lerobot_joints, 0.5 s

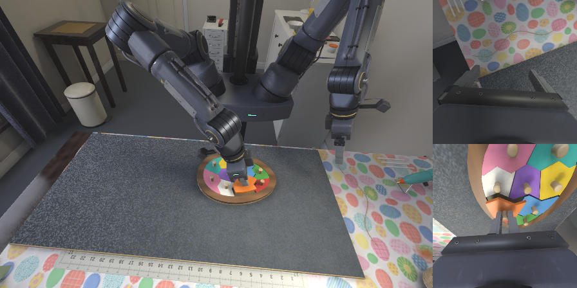R joints 5 61 33 91 -44 43 -44, 489 28 64, -2 35 -94, -100 -5 0, 13. L joints -13 20 -22 126 -59 35 105, 385 328 134, 16 32 -93, 91 -42 0, 110. Torso joints 499. Base. Camera 870 -42 593, -71 -4 -71, -8 100 3
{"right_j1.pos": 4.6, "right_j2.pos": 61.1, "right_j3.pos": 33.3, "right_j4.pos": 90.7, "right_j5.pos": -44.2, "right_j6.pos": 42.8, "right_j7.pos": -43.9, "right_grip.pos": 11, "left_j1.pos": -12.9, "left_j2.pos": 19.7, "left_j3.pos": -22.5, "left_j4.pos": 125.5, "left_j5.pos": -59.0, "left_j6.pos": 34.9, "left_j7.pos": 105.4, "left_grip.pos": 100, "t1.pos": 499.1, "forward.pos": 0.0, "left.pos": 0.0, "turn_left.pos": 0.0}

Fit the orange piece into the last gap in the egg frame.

{"right_j1.pos": 4.4, "right_j2.pos": 62.8, "right_j3.pos": 32.0, "right_j4.pos": 90.4, "right_j5.pos": -45.1, "right_j6.pos": 41.3, "right_j7.pos": -43.6, "right_grip.pos": 0, "left_j1.pos": -12.9, "left_j2.pos": 19.7, "left_j3.pos": -22.5, "left_j4.pos": 125.5, "left_j5.pos": -59.0, "left_j6.pos": 34.9, "left_j7.pos": 105.4, "left_grip.pos": 100, "t1.pos": 499.2, "forward.pos": -0.1, "left.pos": 0.0, "turn_left.pos": 0.0}
